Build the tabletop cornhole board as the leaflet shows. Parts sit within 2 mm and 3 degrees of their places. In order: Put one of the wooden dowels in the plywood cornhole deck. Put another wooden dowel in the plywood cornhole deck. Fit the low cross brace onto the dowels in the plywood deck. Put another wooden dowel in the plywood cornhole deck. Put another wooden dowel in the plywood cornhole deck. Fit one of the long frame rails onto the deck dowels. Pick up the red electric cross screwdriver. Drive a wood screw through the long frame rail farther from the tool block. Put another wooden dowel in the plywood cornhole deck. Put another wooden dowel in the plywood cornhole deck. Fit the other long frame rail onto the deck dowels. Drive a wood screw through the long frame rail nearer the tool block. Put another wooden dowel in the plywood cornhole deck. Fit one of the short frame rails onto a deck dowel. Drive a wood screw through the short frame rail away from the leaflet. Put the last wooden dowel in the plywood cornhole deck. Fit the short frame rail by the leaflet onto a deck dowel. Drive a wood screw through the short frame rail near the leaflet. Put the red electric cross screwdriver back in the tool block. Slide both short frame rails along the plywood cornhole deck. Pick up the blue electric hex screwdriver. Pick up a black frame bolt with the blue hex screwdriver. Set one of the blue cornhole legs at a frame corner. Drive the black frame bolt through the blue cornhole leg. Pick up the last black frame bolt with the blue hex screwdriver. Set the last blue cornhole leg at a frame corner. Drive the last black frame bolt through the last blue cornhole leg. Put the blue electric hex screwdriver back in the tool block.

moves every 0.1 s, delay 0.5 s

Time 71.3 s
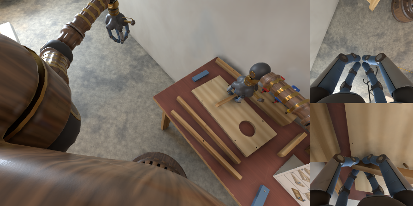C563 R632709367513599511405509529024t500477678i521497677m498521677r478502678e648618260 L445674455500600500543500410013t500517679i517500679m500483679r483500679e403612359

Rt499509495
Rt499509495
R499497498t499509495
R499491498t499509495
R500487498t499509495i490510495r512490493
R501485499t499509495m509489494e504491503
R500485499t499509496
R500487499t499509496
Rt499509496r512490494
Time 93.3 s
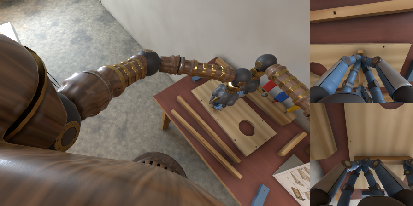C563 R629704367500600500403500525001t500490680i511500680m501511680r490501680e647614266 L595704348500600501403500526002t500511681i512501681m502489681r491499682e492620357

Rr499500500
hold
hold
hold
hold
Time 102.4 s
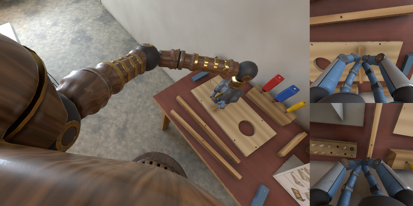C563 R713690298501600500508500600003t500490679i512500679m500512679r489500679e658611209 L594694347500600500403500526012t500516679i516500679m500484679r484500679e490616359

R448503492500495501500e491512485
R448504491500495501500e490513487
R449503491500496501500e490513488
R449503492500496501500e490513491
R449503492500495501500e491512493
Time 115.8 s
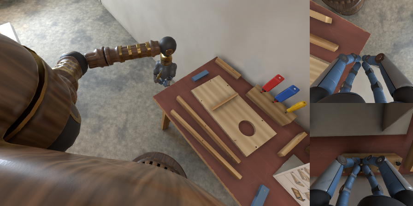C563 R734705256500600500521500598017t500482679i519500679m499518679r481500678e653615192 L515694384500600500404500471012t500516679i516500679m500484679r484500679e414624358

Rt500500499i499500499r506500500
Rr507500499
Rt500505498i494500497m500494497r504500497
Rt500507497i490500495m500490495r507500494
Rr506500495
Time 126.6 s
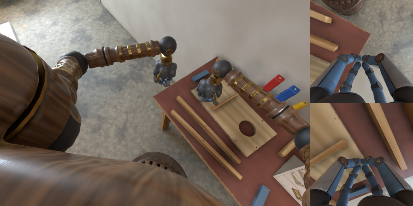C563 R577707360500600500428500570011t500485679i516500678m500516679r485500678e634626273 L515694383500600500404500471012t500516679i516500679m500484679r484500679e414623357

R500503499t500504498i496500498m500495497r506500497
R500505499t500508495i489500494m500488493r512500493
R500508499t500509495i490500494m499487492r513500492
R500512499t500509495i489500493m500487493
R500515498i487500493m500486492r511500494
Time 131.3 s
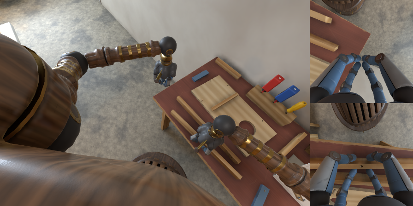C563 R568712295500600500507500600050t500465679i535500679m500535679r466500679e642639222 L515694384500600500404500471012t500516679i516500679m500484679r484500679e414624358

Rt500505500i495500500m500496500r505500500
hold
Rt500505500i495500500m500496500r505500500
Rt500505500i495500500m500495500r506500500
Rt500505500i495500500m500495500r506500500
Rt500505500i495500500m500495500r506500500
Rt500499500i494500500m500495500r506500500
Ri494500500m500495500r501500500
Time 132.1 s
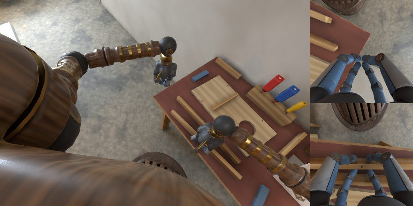C563 R568712295500600500507500600043t500469679i531500679m500532679r469500679e642639221 L515694384500600500404500471012t500516679i516500679m500484679r484500679e414624358

Rt500503499i497500498m500498499r504499498
Rt500508497i492501495m500493496r509499495
Rt500511495i487501492m500488493r515499492
Rt500510495i486501492m501486492r516499491
Ri488502494m502488494r515498492
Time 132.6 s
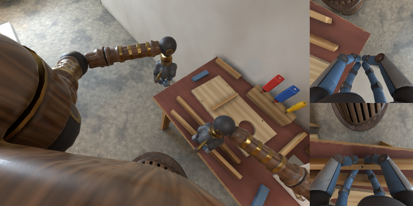C563 R568712295500600500507500600033t500473679i525500680m500526679r475501680e642639222 L515694384500600500404500471012t500516679i516500679m500484679r484500679e414624358

Ri490504495r514496493
Rm504491496r513495494
Ri490505495r513494494
hold
R499494499
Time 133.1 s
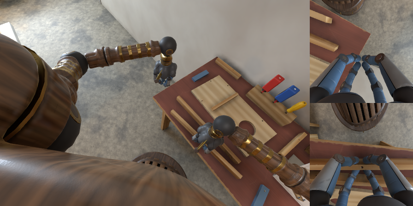C563 R568713295500600500507500600025t500477678i521497677m498522676r479503678e642639221 L515694384500600500404500471012t500516679i516500679m500484679r484500679e414623358

R499485499i490506495m505491495r513493493
R500472499
R500460500
R501461501500497500500t500509496i490507495r513492493
R503474503500490500500
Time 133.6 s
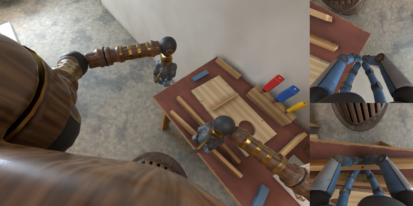C563 R568712295500600500507500600025t500477678i521497677m498521677r479503678e642639221 L515694384500600500404500471012t500516679i516500679m500484679r484500679e414623358

R504487505500485500500
R505495506500483500500i490508496m506491496r513491493
R506498507500482500500
R506499506500482500500
R505499506500482500500i490508495m507490495r513490493
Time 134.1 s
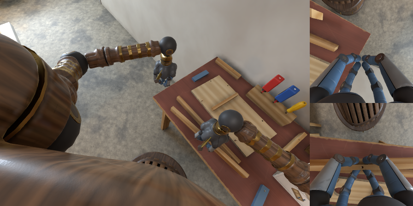C563 R568696295500600500503500600025t500477678i521498677m498522677r479503678e645635225 L515694384500600500404500471012t500516679i516500679m500484679r484500679e414624358

R506499506500482500500
R505499506500482500500
R505499506500482500500
R506499506500483500500i490509494r513489493
R506499506501483500500
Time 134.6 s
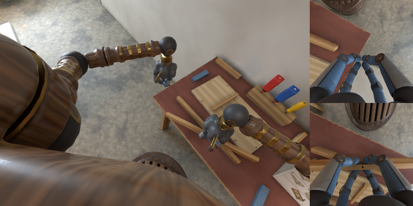C563 R572694299500600500469500595025t500477678i521498678m498522677r479503678e651626232 L515694383500600500404500471012t500516679i516500679m500484679r484500679e414623357

R506499507501482500500
R506499506500482500500
R505499506500482500500t500509495m508490495
R506499507500482500500
R506499506500482500500
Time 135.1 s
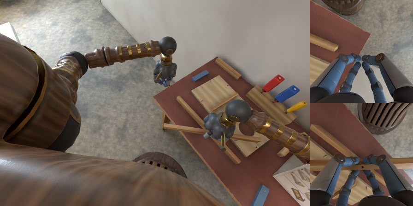C563 R575694303500600500439500579025t500477678i521498678m498522677r479503678e656616238 L515694383500600500404500471012t500516679i516500679m500484679r484500679e414623357

R506499506500482500500
R505499506500482500500
R505499506500482500500i490509495m509491495
R506499506501482500500
R506498506501483500500
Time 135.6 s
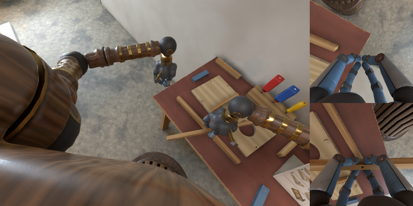C563 R579694307500600500415500552025t500478678i521498677m498522677r479503678e659607243 L515694383500600500404500471012t500516679i516500679m500484679r484500679e414623357

R506498506500483500500
R505499506500482500500
R505499506500482500500
R505499506500482500500
R506499506500482500500
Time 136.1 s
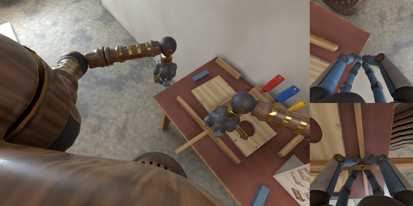C563 R582694311500600500402500519025t500478678i521498678m499522677r479503678e661599248 L515694383500600500404500471012t500516679i516500679m500484679r484500679e414623357

R506499506500482500500
R506499507500482500500
R505498507500482500500
R505498506500483500500
R506499506501483500500t499510495
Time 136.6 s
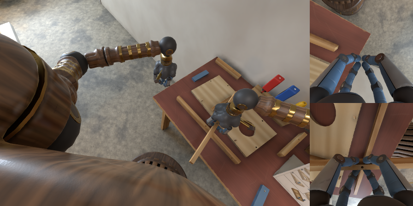C563 R585694315500600500401500484025t500478678i521498678m499522677r479503678e662591253 L515694383500600500404500471012t500516679i516500679m500484679r484500679e414623357

R506499506501482500500
R506499506500482500500
R506499506500482500500e497486512
R505499506500482500500
R505498506500482500500
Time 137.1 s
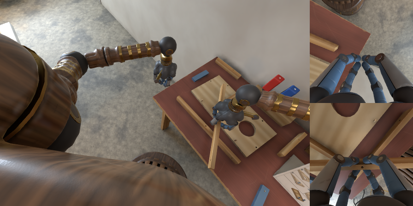C563 R589694319500600500413500451025t500478678i521498678m499522677r479503678e662584257 L515694383500600500404500471012t500516679i516500679m500484679r484500679e414623357

R506498506500482500500
R506499506500483500500
R505499506500483500500
R505499506501482500500
R504500504501482500500
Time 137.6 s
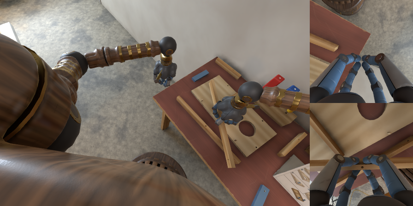C563 R592694323500600500438500422025t500478678i521498678m499522677r479503678e662576261 L515694383500600500404500471012t500516679i516500679m500484679r484500679e414623357

R503505502500487500500
R502512503500493500500
R501513502
R501506500
hold
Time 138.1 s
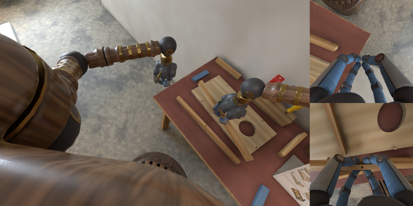C563 R595694326500600500465500406025t500478678i521498678m499522677r479503678e661572264 L515694383500600500404500471012t500516679i516500679m500484679r484500679e414623357

hold
R499499499
hold
hold
hold
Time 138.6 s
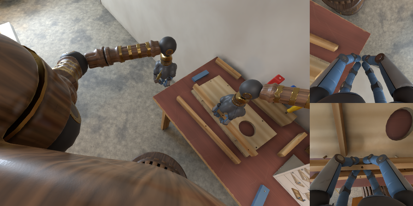C563 R597699328500600500475500403025t500478678i521498678m499522677r479503678e660574265 L515694383500600500404500471012t500516679i516500679m500484679r484500679e414623357

R497501501499501498500
R495504502498501497500
R496503502499501498500
R499501500
R500502499
R500506498
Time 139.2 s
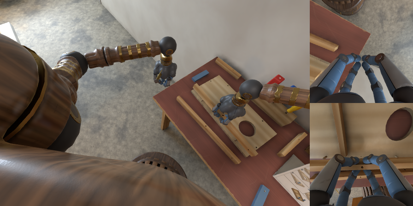C563 R596699328500600500474500403025t500478678i522498678m499522677r479503678e660575267 L515694383500600500404500471012t500516679i516500679m500484679r484500679e414623357

R499507499
R500507500
R500507500e497503505
R500507499
R500508499
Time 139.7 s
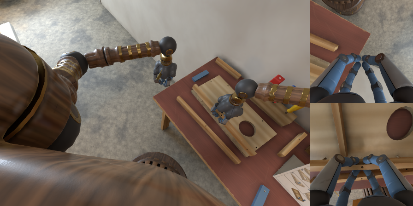C563 R596702329503600498473499404025t500478678i521498678m499522677r479503678e658577269 L515694383500600500404500471012t500516679i516500679m500484679r484500679e414623357

R500509499
R500509499
Rt500507497i488501494m501489495r512496494
hold
hold
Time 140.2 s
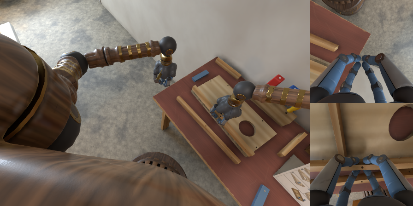C563 R596705329503600498473499404024t500478677i521499677m499522677r479504678e658578270 L515694383500600500404500471012t500516679i516500679m500484679r484500679e414623358

Ri491504496m504490496
hold
Ri492505497m506491496r511492495
hold
Rt500505497i494504497m504493497r508496496
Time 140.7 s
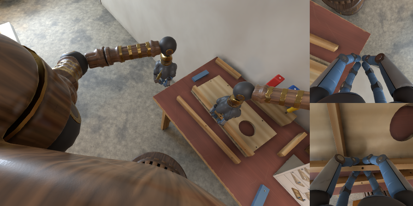C563 R596707329503600498473499404023t500479677i519496676m496521676r481506677e658579270 L515694383500600500404500471012t500516679i516500679m500484679r484500679e414623358

R499501499t500502499i498502499m501498499r503498499
R499499498t500499500i501500500m500501500r499500500
Rt500499500i501500500m500501500r499500500
R499498499t500498500i502501500m501502500r498500500
R499489499t500498500i503501500m501503500r498499500
R499479499t500497500i503501500m501503500r497499500
R499477498
R500481499i502500500m500501500r498500500
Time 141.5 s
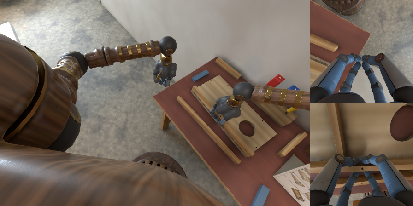C563 R596707329503600498473499404025t500477678i520495677m495522677r479507677e657579270 L515694383500600500404500471012t500516679i516500679m500484679r484500679e414623357

R500489500t500498500i504502501m502502501r496497501
Rt500498501i504503502m503503502r496496502
Rt500498501i504503502r496495502
Ri503502501m502502501
Rr498498500
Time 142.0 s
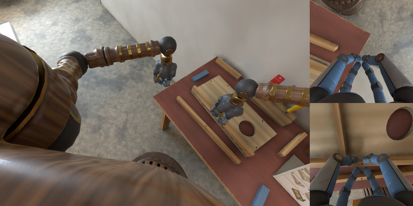C563 R596699329503600499473499404032t500474678i523496677m496525677r476506677e659573269 L515694383500600500404500471012t500516679i516500679m500484679r484500679e414623357

Rm501501500
R503498493t500505500i495500500m500496500r505499500 L507500497500502500500t500495500i495500500m500505500r505500500
R509494484i495500500r504500500 L519500492500505500500
R515493474t500505500i495500500m500496500r505500500 L532500487500508500500t500495500i495500500m500505500r506500500
R520495466501499501500t500505500i495500500m500495500r505500500 L542499484501511500500t500495500i494500500m500506500r507500499
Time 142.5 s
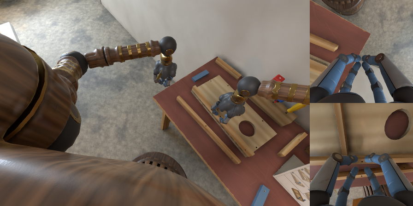C563 R596697329503600498473499404037t500471679i528500679m500528679r472501679e659573269 L515694383500600500404500471012t500516679i516500679m500484679r484500679e414623357

R523497462t500505500i495500500m500495500r505500500e515487462 L546499482501512500500t500494500m500506500r507500499e542496513
R523498460500499502500t500505500i495500500m500495500r505500500 L546500482500512500500t500497499i496500498m500504498r505500498e543495512
R522499461t500505500i495500500m500495500r506500500 L545500482500512499500t500493496i491500495m500509495r511500495e544496509
R520499462500500501500t500505500i495500500m500495500r505500500 L545500482500512499500t500493496i490500495m500510495e545496507
R516501470t500505500i494500500m500495500r506500500 L545500483500512499500e546495505
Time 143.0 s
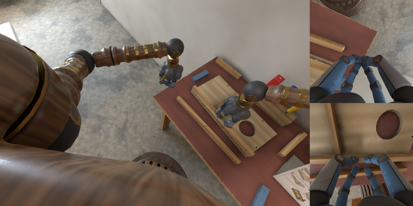C563 R602695318503600499474500404027t500477679i523500679m500524679r476500679e664569258 L528694378500600500402500482004t500512680i512500680m500488680r488500681e426624361

R511505480t500505500i494500500m500495500r506500500 L545500483500512499500e546494503
R505506490t500505500i494500500m500494500r506500500 L544500483500512499500e546494501
Rt500505500i494500500m500494500r506500500 L543500484500512499500m500509495e545494498
Rt500506499i493500499m500494499r507500499 L535502487501509499500r509500495e537495497
R498498499t500506499m500493499 L522505491501506499500i491500496r509499495
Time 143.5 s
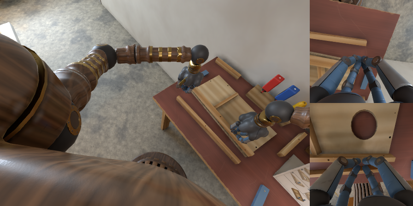C563 R614695298500600500475500403010t500486679i515500679m500516679r485500679e669563236 L557695368499600500400499508002t500511680i511500681m500489681r489500681e450621366

Rt500506497i492500495m500492496r508500495 L510505495t500494497
Rt500507497i490500495m500491496r510500495 L502502498500501499500i492499495m501508495
Rt500507496m500491495
hold
Li492500496r508499495
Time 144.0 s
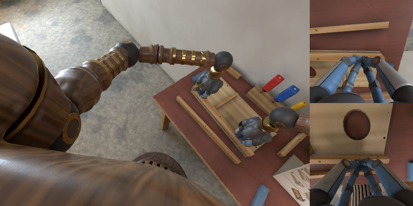C563 R614697296500600500475500403003t500489681i512500681m500512681r488500681e669563234 L575696361499600500403499525002t500511680i511500681m500489681r489500681e471618365

Ri491500495 Lt500495497
Rm501492495r509500495
R498500500t500506496 Li492500496m501508496
hold
R498499500t500505497 Lr508499496
Ri492500496m500492496r508501496 Lt500496497i493500496
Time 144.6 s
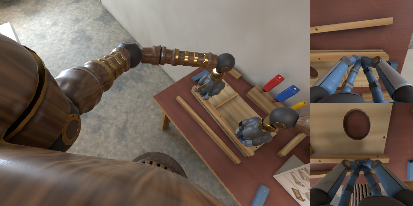C563 R615696296500600500475500403002t500490680i511501681m500512681r489501681e669563234 L576697361499600500403500526002t500510680i511499681m500488680r489499681e472618365

Ri492501496 Li493501496m500508496
R499500499 L499500499
R499504499 L499504499m500507496r507499496
R498509499t500505497r507501496 L499508500
R498511500 L499510500m501507496
R499510500i493501496 L498510499
R499514500m500492496r507501496 L498514499
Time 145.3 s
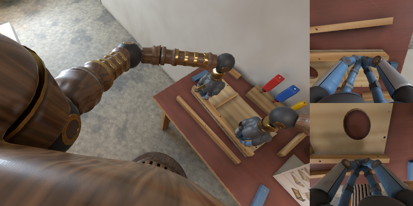C563 R614697296500600500475500403003t500490680i511501681m500512680r489501681e669563234 L576697361500600500403500526003t500511680i511500680m500488680r489499681e472618365

R500517500t500504497 L498517499t500496497i494500496m501506496
R500519500m501493496 L498519499
R500520500 L498520499
R500518500i494500497r506501497 Lr506498498
Rm500494497
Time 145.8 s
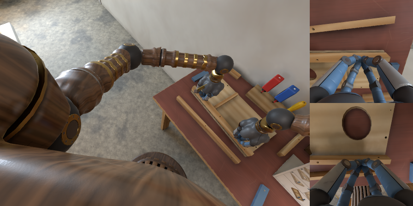C563 R615701297501600500475500403002t500490679i511501680m500512680r489501680e670567236 L577700362500600500403500526002t500511679i511500680m500489680r489500680e473620364

Rt500504498r505501497 L498515499t500496498
Li494501497m501505497r505497498
Rt500506497i492500496m499492496r508501496 Lt500497497
Rt500509495i487500493m500487493r513501493 L498518498t500495497i491500496m501508496r507498497
R501516500t500511494i485500492m500485492r515500492 L498520499t500493496i489500495m500510495r509499496
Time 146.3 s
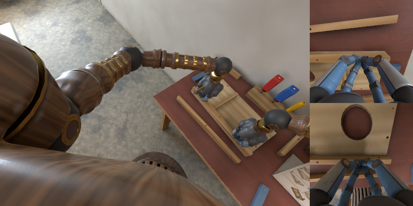C563 R615703298501600500475500403002t500490679i511501679m500512679r490501679e671569237 L578703362500600501403500526003t500511679i512500679m501489679r491500679e474621364

Rt500511495 L498521499t500492497i489500496m500510496
R501516500 L498520499r510499497
R501518500i485499493r515500493 L498518499t500492497m499511496
R501520500r516499493 L498517500t500491497i489499495r510500496
R501521499i484499492m500484492 L498517499
L498517499r510500495
Rt500511495r516499492 Lt500491495i488500494m498512494r510500494
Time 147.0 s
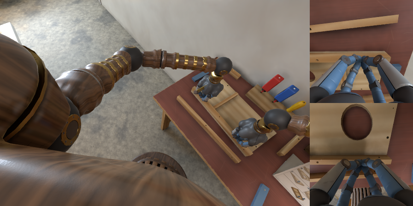C563 R616703298501600500475500403000t500491679i510501679m500511679r490501679e671569238 L578703363501600500403501526002t500511679i511501679m501489679r492500679e475621365

Lt500490495i487500493m498514493r512501493
Rt500511494 Lt500489494i485500492m498515492r513501492
Lt500488494i484499492m498516492r515501492
R502519499m499484492r515499492 L498515499m498516491r515501491
R502508499t500507496i489499494m499489494r510499494 L498507499t500492495i489499493m498512493r510501493e499499501
R501496499t500499498i498499497m499498497r501499497 L498498500t500499497i498500497m499502497r500501497
R500490499t500494499i505499499m500504499r495499499 L498492500t500504499i505500499m499496499r494501499
R498488498m500504499r495499499 L498489498t500504499m499496499r494501499
R497492497 L496492497
Ri502500500 L497497497r497500500
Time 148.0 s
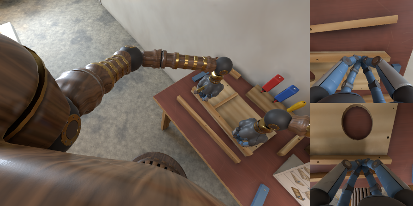C563 R615702298500600500475500403001t500491680i510501680m501511680r491501680e671568237 L578702362500600500403500526002t500511680i510500680m501489680r492499680e474620365

hold
hold
hold
R499500500
hold
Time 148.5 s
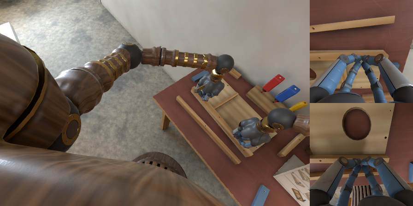C563 R614698296500600500475500403011t500485679i515500679m500515679r485500679e669565234 L576699361500600500403500526010t500515679i515500679m500485679r485500679e472619364

hold
hold
L499501499
hold
hold
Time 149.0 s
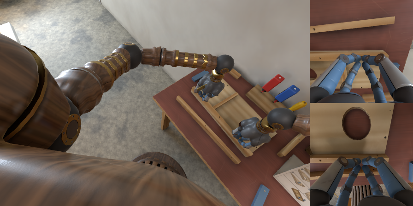C563 R614699296500600500475500403011t500485679i516500679m500516679r484500679e669565234 L576699361499600500403500526011t500515679i515500679m500485679r484500679e472619364

hold
R498487499 L495487499
R499473499 L489475496
R498463500 L475479491500499500500
R498458500 L460489485500497500500e465504503
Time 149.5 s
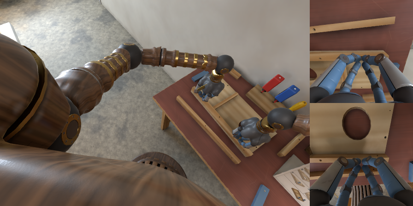C563 R614699296500600500475500403011t500485679i516500679m500516679r484500679e669565234 L576699360500600500403500526011t500515679i515500679m500485679r484500679e472619364

R499456500 L454496483500497500500e459507501
R499458500 L455499483500497500500e461508498
R499468499 L464501486
R500478499 L475501490499499501500
R500489500 L487501495
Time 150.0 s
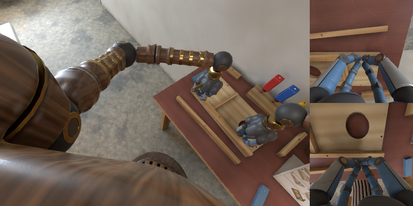C563 R614681296500600500474500403011t500485679i516500679m500516679r484500679e669552232 L563691356500600501403500523011t500515679i515500679m500485679r484500679e461619366

hold
hold
hold
hold
B499496494
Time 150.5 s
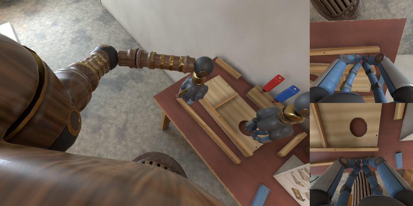C563 R615668296500600500475500403011t500485679i516500679m500516679r484500679e668539229 L550691351501600500402501520011t500515679i515500679m500485679r484500679e446622365

B498489484
B497482473
B495474462
B494467452
B492462444
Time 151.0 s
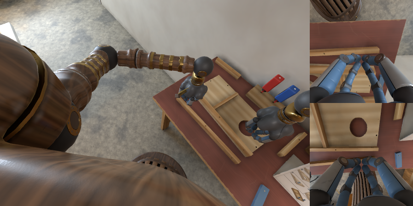C563 R615668296500600499475500403011t500485679i516500679m500516679r484500679e668539228 L550691351500600500402500520011t500515679i515500679m500485679r484500679e447622365

B491458437
B490454431
B489451427
B488450425
B488450424
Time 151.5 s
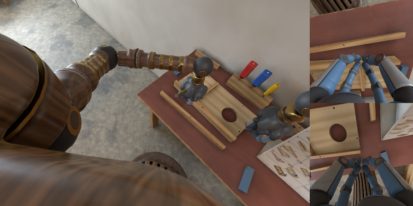C563 R615668296500600499474499403011t500485679i516500679m500516679r484500679e668539228 L550691350500600500402500521011t500515679i515500679m500485679r484500679e446622364

B489451425
B489453428
B490456433
B492460440
B493465448
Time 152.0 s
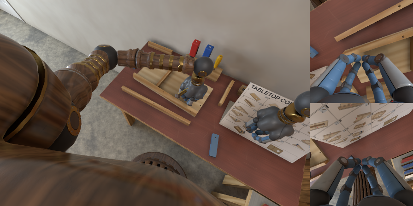C563 R614668296500600500475500403011t500485679i516500679m500516679r484500679e667539228 L549691350500600500402500521011t500515679i515500679m500485679r484500679e446622365

B494471456
B496478466
B498485477
B499492489
hold
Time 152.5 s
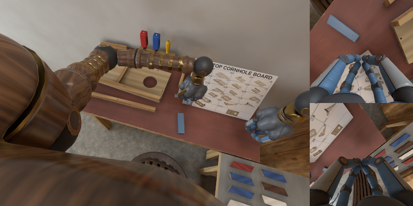C563 R614668296500600500475500403011t500485679i516500679m500516679r484500679e667539229 L549691351499600500402499521011t500515679i515500679m500485679r484500679e445622366

hold
hold
hold
hold
hold
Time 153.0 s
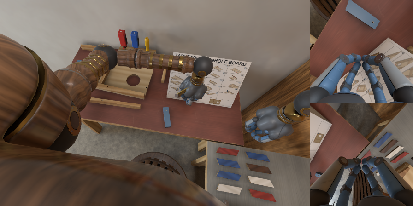C563 R614668297500600500475500403011t500485679i516500679m500516679r484500679e667539230 L549691351500600500402500520011t500515679i515500679m500485679r484500679e445622366

hold
hold
L496499501
L487494508500498500500t500506500i506500500m500494500r494500500
L477489516500496500500t500512500i512500500m500488500r489500500
